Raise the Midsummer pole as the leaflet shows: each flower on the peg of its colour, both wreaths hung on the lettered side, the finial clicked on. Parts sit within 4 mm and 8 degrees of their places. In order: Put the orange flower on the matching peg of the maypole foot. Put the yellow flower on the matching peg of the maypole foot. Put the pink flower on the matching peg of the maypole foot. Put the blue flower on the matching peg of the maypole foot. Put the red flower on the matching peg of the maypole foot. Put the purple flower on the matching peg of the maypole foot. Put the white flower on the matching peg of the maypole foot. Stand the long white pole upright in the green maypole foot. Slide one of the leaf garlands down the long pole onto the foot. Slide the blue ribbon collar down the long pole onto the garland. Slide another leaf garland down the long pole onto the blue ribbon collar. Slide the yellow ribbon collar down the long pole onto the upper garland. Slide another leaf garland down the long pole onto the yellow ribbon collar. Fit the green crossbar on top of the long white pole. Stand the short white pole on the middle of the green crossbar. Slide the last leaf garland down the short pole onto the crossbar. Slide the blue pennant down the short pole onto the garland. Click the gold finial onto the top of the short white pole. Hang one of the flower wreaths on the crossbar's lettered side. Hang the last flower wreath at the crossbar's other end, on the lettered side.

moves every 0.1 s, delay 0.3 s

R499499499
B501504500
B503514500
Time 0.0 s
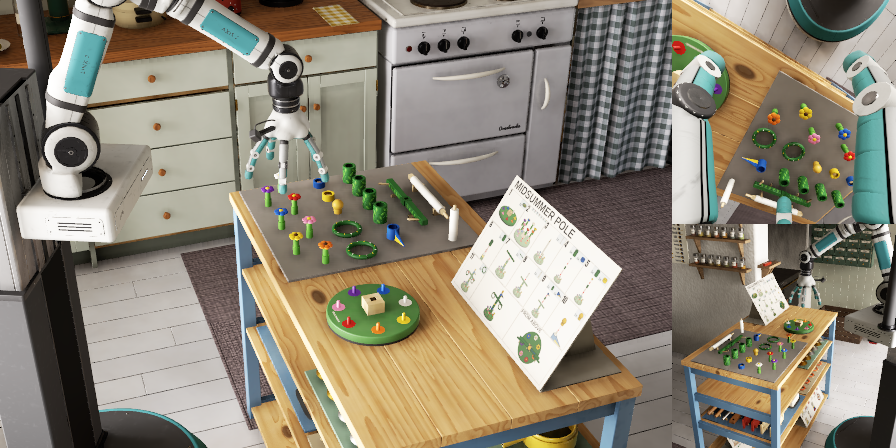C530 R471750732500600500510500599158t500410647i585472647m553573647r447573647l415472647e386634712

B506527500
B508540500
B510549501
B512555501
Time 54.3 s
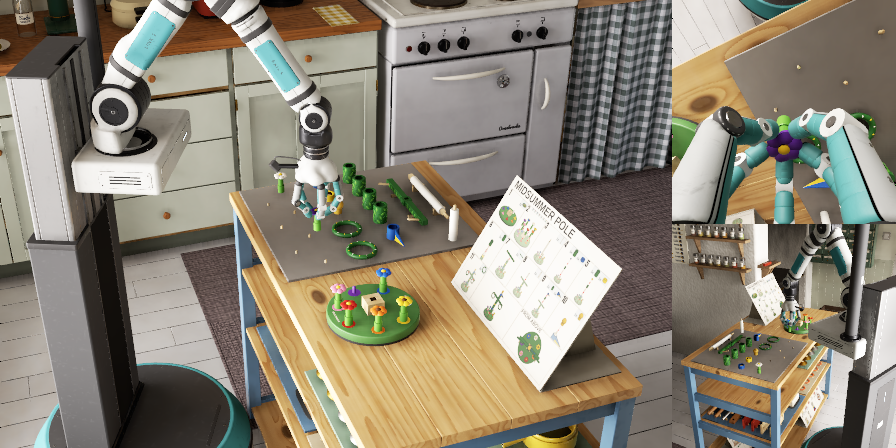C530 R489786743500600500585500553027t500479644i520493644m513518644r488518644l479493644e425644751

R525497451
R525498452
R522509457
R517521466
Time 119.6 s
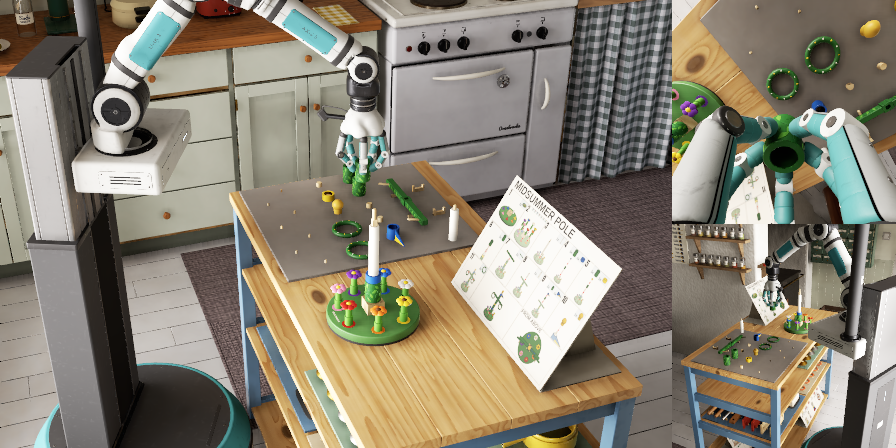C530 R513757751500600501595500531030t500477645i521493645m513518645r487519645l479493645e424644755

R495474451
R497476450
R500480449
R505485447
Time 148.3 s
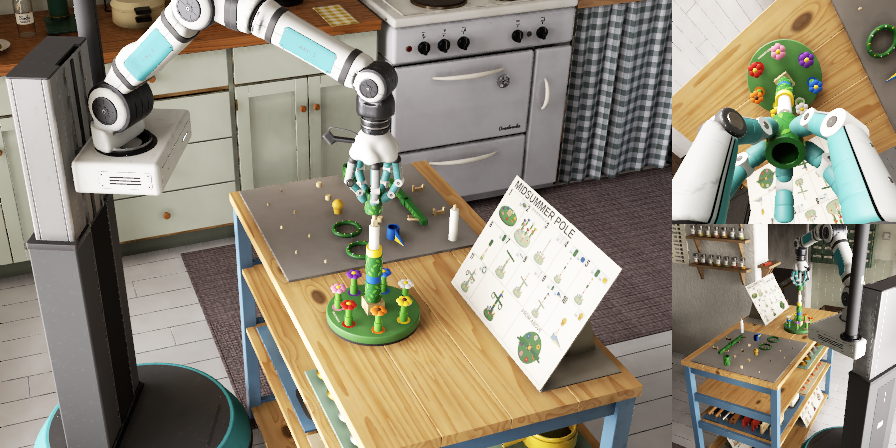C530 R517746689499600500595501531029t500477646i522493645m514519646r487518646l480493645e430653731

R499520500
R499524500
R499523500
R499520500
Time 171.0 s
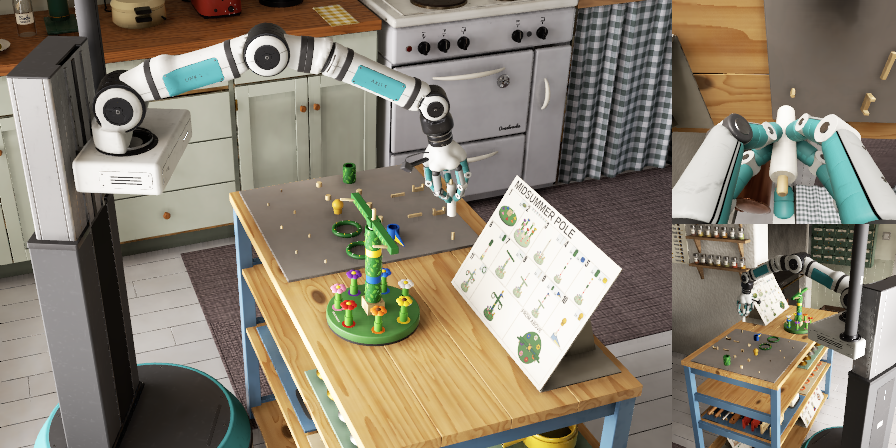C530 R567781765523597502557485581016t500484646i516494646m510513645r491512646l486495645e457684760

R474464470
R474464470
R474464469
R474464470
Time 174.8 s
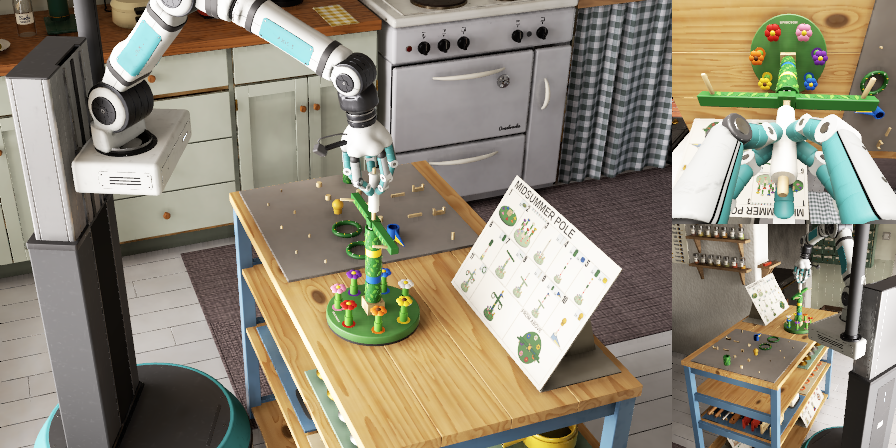C530 R517738689517599502557489581016t500484645i516495646m510513645r491513646l486495645e421645733

R499505500
R499505500
R499504500
R498504500
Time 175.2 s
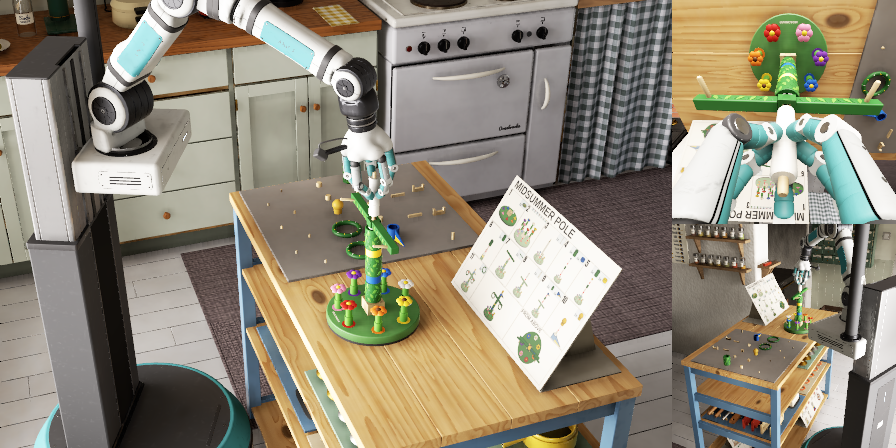C530 R517741689517599502557489581016t500484645i516495646m510513645r491513646l486495645e421646733

R498503500
R499501500
hold
hold
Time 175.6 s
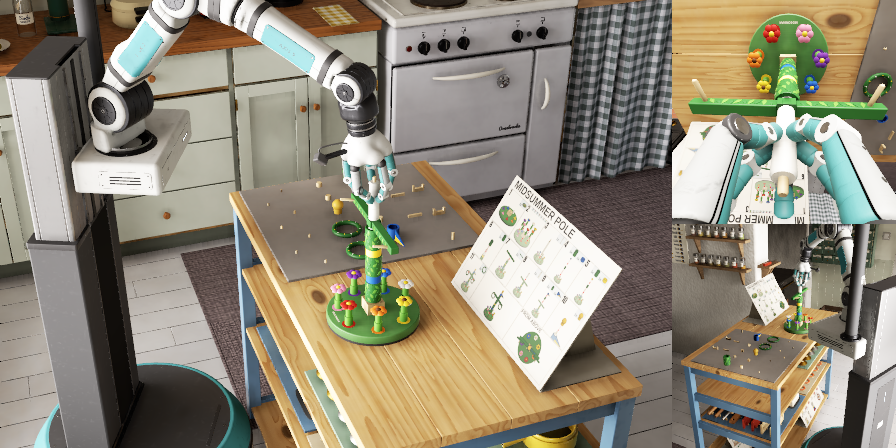C530 R517743689517599502557489581016t500484645i516495646m510513645r491513646l486495645e422646732

R499499500t500508496i489505493m492491494r508491494l509504495
R499498500t500501500i499501500m499499500r501499500l501500500
Rt500499500i501500500m500501500r500501500l499500500
hold
Rt500499499i500500499m500500499r500500499l500500499
Ri501500499m500500499r500500499l499500499
Rt500496499i504499499m502503499r498503499l496499499
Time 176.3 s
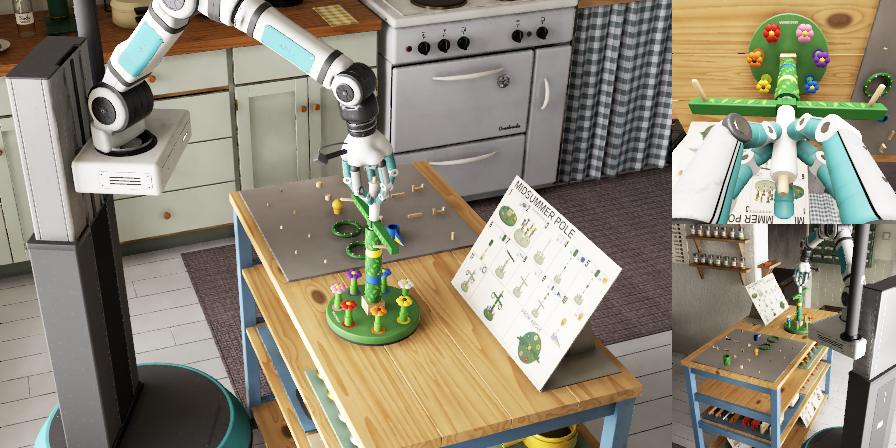C530 R517743689517599502557489581020t500482646i518494646m511515646r490514647l484495646e422646732

R499498500t500491501i509497500m506508500r494509500l490496500
R499496500t500488501i511496501m508510501r492511500l488496501
R499494500t500488501i511496501m507510501r492510500l488496501
Rr495506501
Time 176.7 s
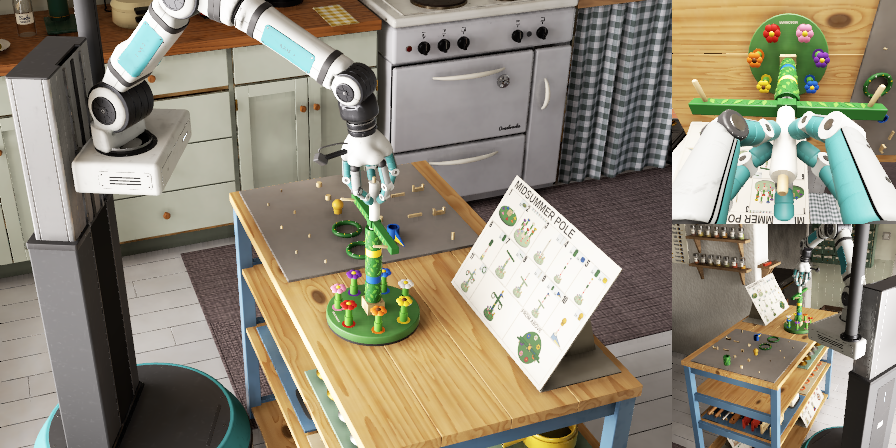C530 R517743689517599502557489581027t500478645i521493645m513518645r488517646l480494645e422646732

hold
Rl498499501
hold
R498498500
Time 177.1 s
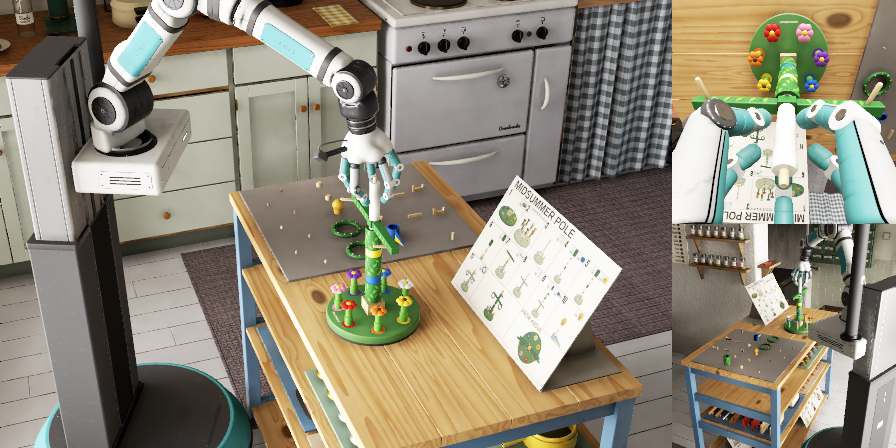C530 R517741689517599502557489581051t500466646i532490646m520527646r480527647l469490646e421646733

R498494500e500495500
R499486500e501487500
R499479500e501481500
R499475500e500479500
R499474500e500479501
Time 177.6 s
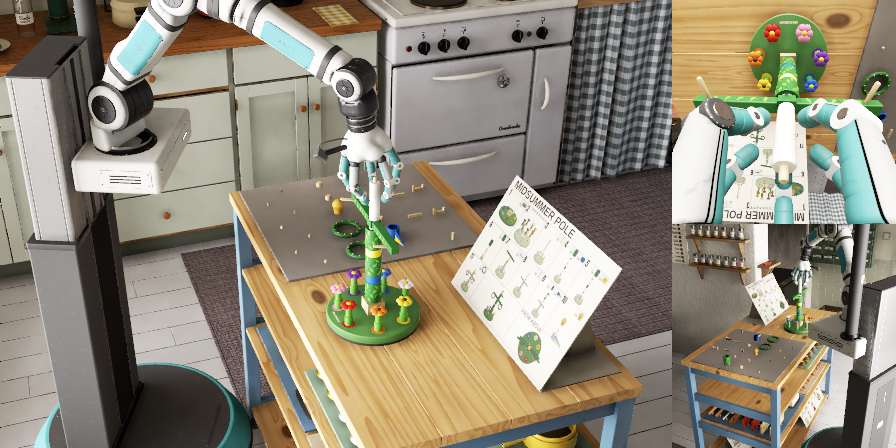C530 R517738689517599502557489581051t500466646i532490646m520528646r480527647l468489647e421643733

R499476500e500479500
R499479500e501480500
R499485500e502481499
R499493500
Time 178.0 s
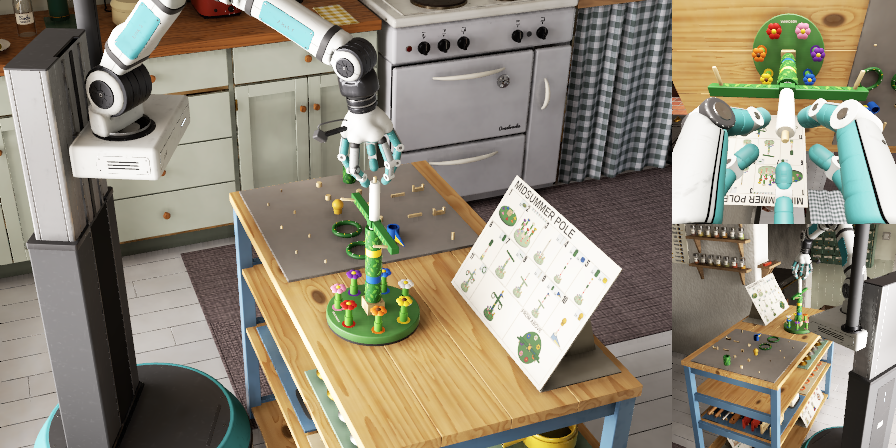C530 R517728689517599502557489581051t500466646i532490646m520528646r480527647l468489647e421634733

hold
hold
hold
hold
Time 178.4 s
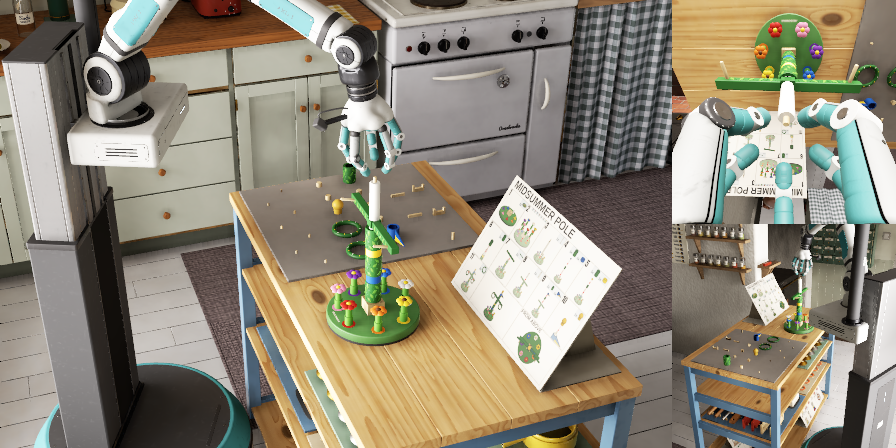C530 R517724689517599502557489581051t500466646i532490646m520528646r480527647l468489647e421629733

R496500507500503501500t500498501i502499501m501502501r499502500l498499500
R493501515500507502500t500496501i504499501m503503501r498504500l496499500
R491502524500512503500t500496500i504499500m502503500
R489503530501516504500r498502500
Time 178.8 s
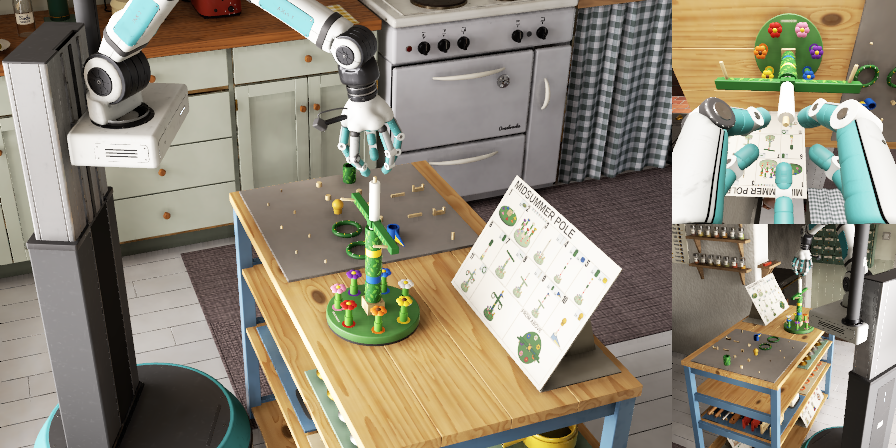C530 R517724690516599501559489580052t500466646i533489646m520528646r480527647l468489647e421628733

R487504533501517504500
R487504534501517505500
R487504535501517505500
R487505537501517505500
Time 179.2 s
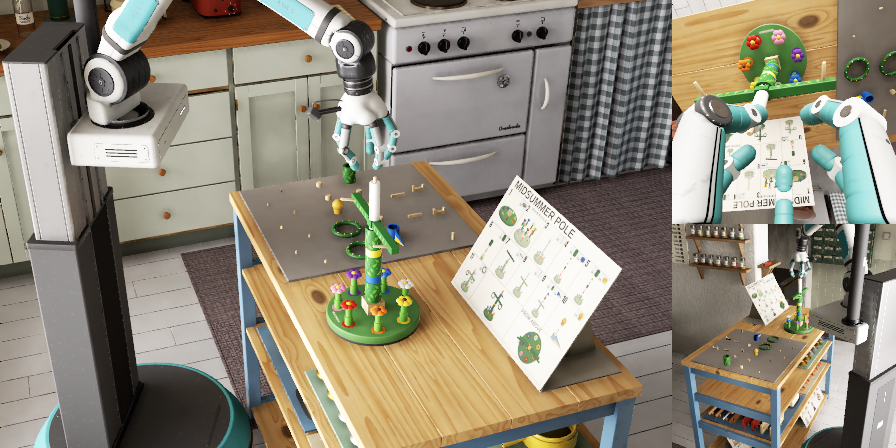C530 R513726702511599499576492565059t500462646i536488646m522530646r478530647l464488647e418625739

R487508541501516505500
R488510546502515504500
R490513548502512503500
R493517548501507502500
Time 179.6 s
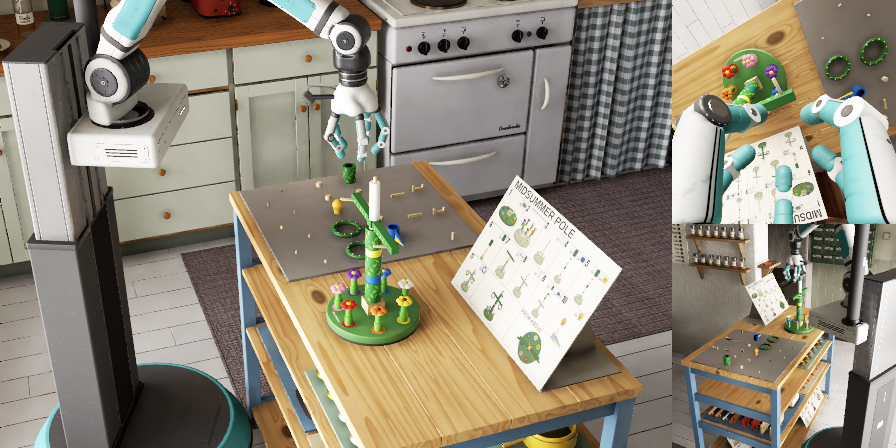C530 R508729719504600499590497543060t500462646i536488646m522531646r478530647l464488647e417623745

R496519548500503501500
R496520548
R497520548
R497520548501500500500
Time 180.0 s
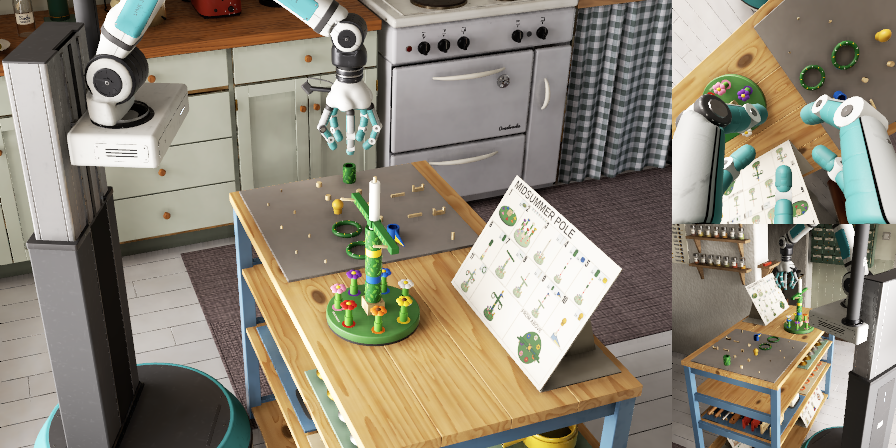C530 R506736741500600499595500532060t500462646i536488646m522531646r478530647l464488647e418623752

R497520548
R497520547
R497520547
R497520547
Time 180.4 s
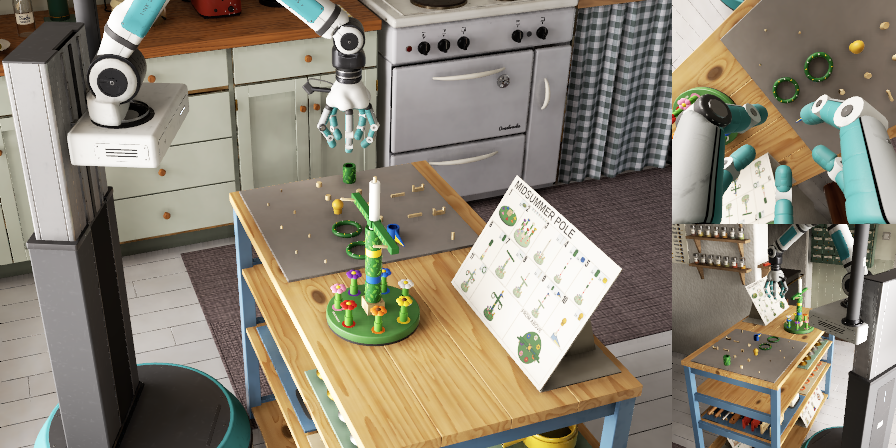C530 R506746763500600499595500531060t500462646i536488646m522531646r478530647l464488647e422625760

R497520547
R498519547
R498519547
R497520547
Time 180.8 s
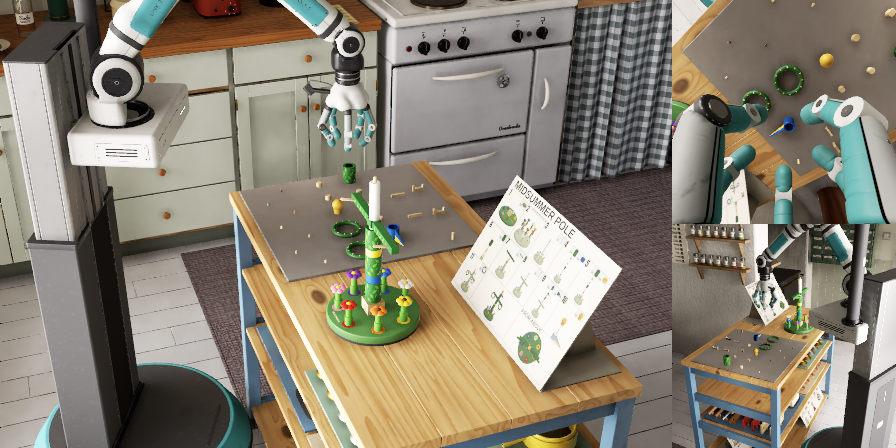C530 R505756785500600499595500531060t500462646i536488646m522531646r478530647l464488647e427629768

R497520547
R497520547
R497520547
R498520547
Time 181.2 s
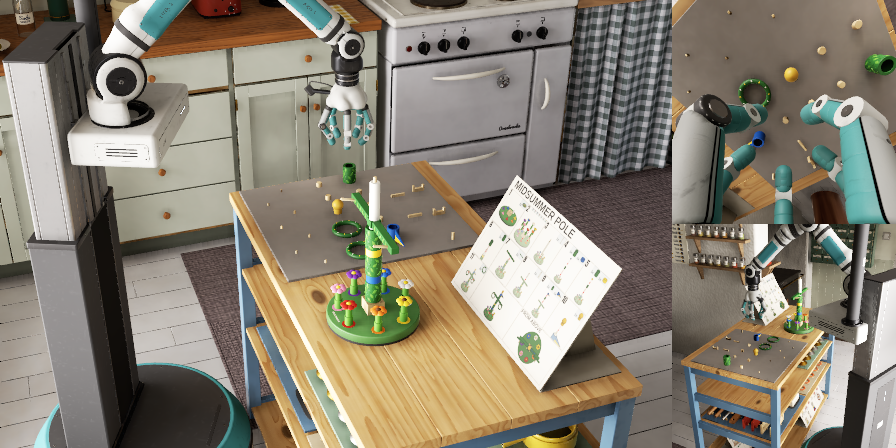C530 R506765807500600499595500531060t500462646i536488646m522531646r478530647l464488647e433636779

R498520548
R497520547
R496522546
R496525543
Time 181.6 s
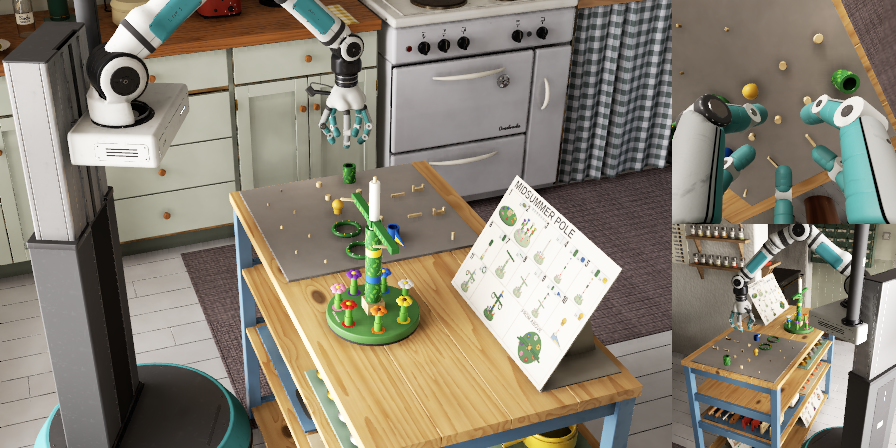C530 R506774828500600499595500531060t500462646i536488646m522531646r478530647l464488647e437646791

R495531536
R494535528
R495529518
R496520510
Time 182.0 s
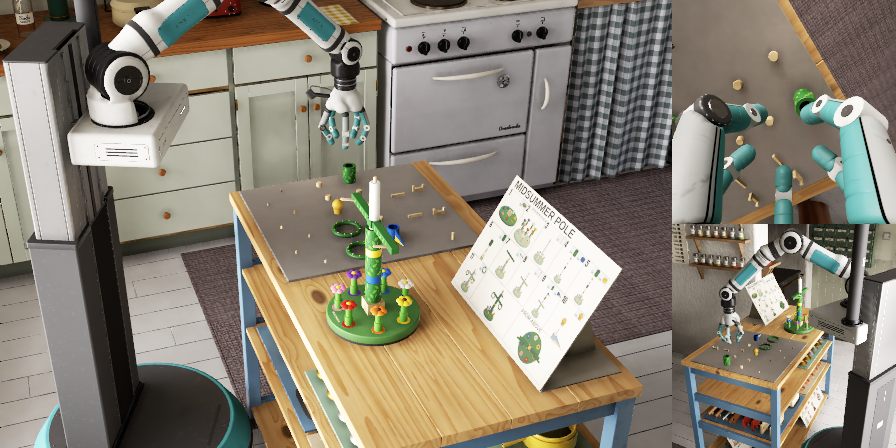C530 R505787848500600499595501531060t500462646i536488646m522531646r478530647l464488647e440659802

R497509503
R498502500
hold
hold
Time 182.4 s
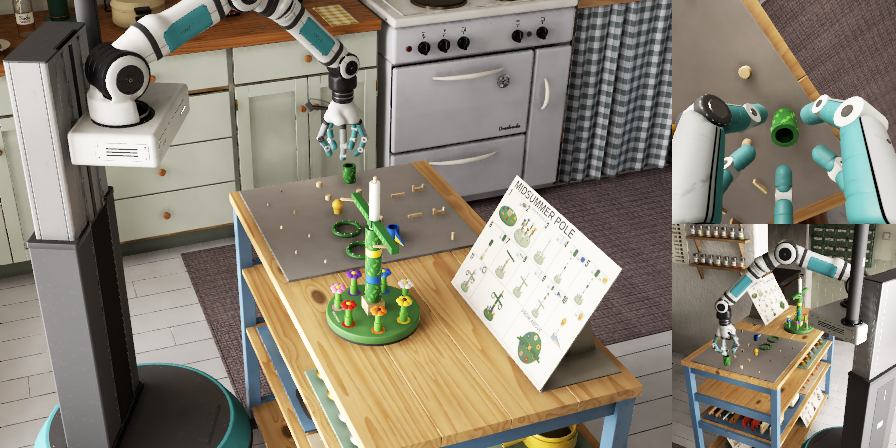C530 R504797854500600500595500531060t500462646i536488646m522531646r478530647l464488647e441667807

hold
hold
R499498498
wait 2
R499499499
hold
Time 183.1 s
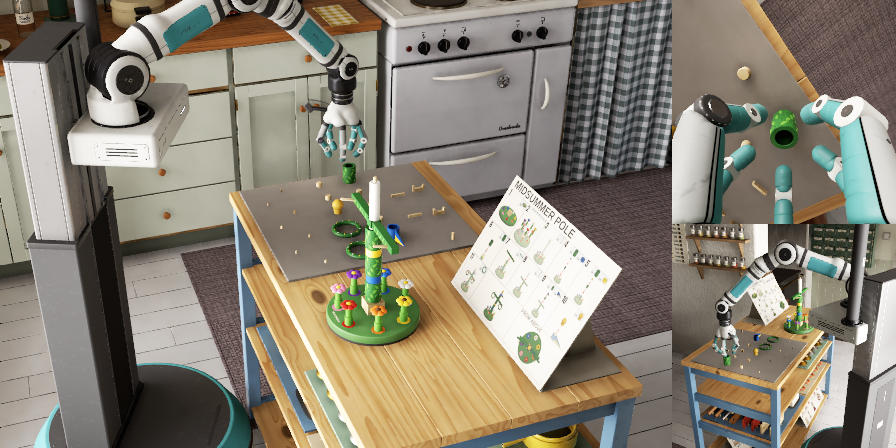C530 R504796853500600500595500531060t500462646i536488646m522531646r478530647l464488647e441667806

R500500499t500501500i499500500m499499500r502498500l502501500
R505506497t500505500i495501500m497496500r504495500l506502500
R510514496t500508500i492502500m495493500r506493500l509503500
R511521496t500510500i490503500m494491500r506491499l511503499
R507524497t500511500i489504500m494491500r504495499l506502499
R503522498t500504500i495502500m497496500r503495500l505502500
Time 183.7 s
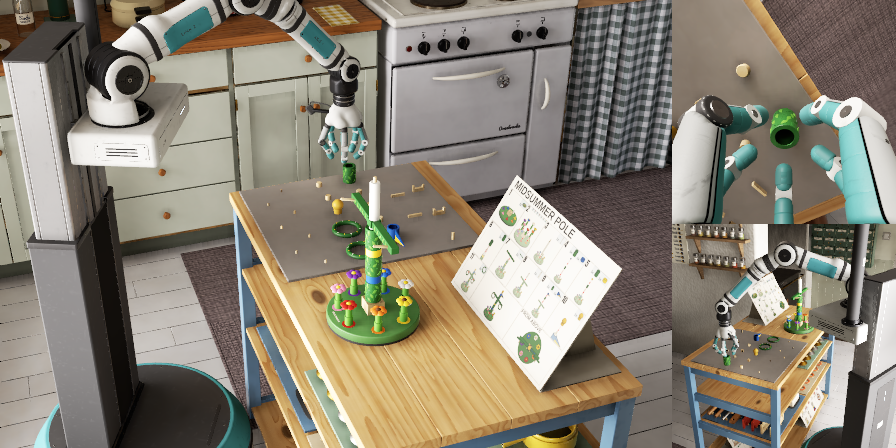C530 R506800853500600500595500532051t500466646i533489646m520528647r481527647l469490647e443671806

R500517499t500504500i495502500m497496500r503496500l504501500
R499509499t500503499i496501498m497496498r503497498l504501498
Rt500508497i489503495m493490495r506492495l510503495
Rt500512494i484505492m490486491r509487492l515505492
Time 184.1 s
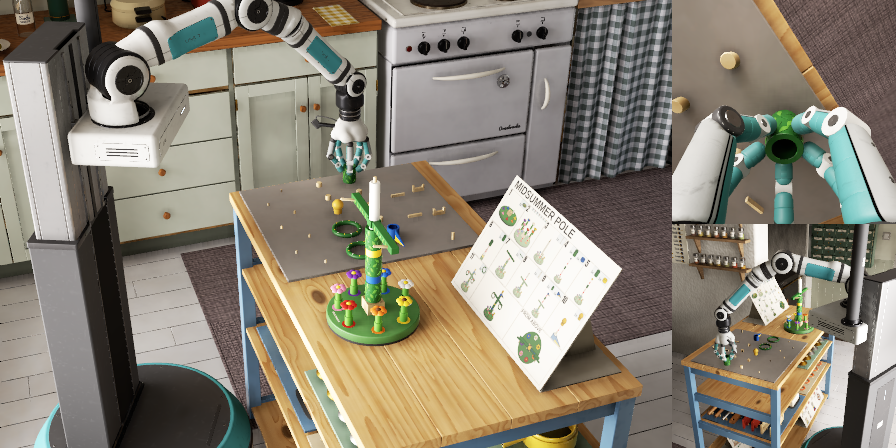C530 R508810852500600500595500531034t500475647i524492647m515520647r485520647l476492647e446680807

Rt500513494i484505492m490486491r509487492
Ri485505492l514505493
Ri486505492
hold
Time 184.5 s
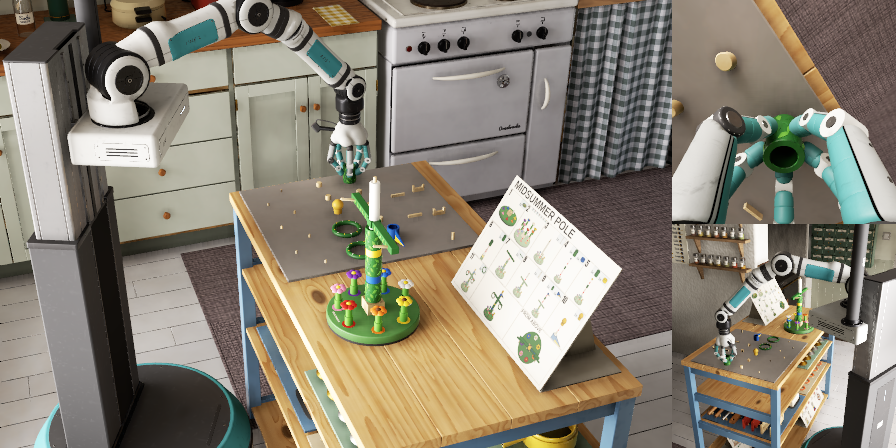C530 R508811852500600500595500531030t500477646i521493645m513519646r487518645l479493645e446680807

R499497499
R499488499
R499476499
R499463497
R499454492
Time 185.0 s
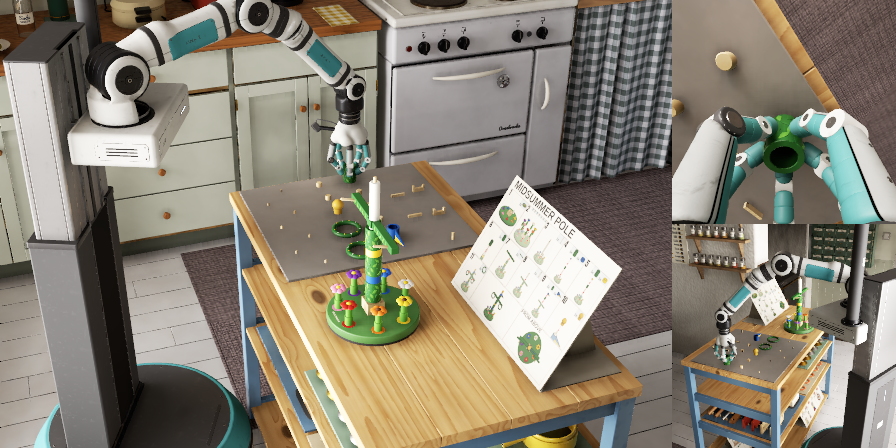C530 R508809852500600500595500531029t500477646i521493645m512519646r487518645l479493645e445679807

R499453479t500512494m492485492
R499459467
R500466458
R500471454
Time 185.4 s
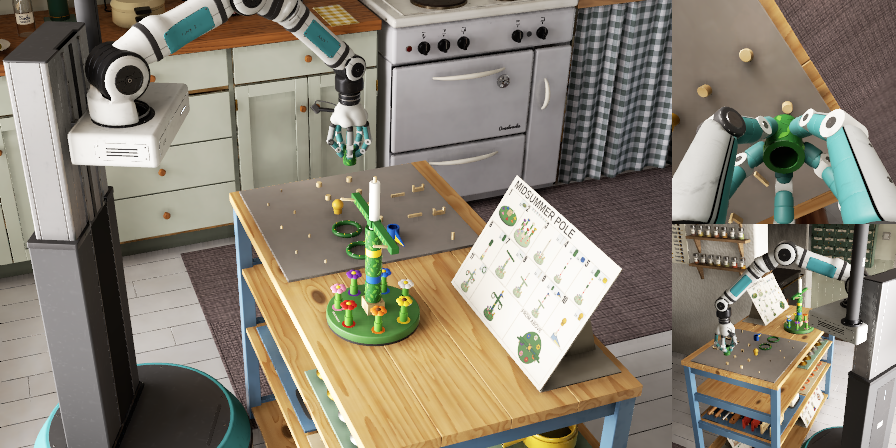C530 R508791848500600500595499532029t500477646i521493645m512519646r487518645l479493645e442664803

R500473453
R500473453
R500473452
R500473452
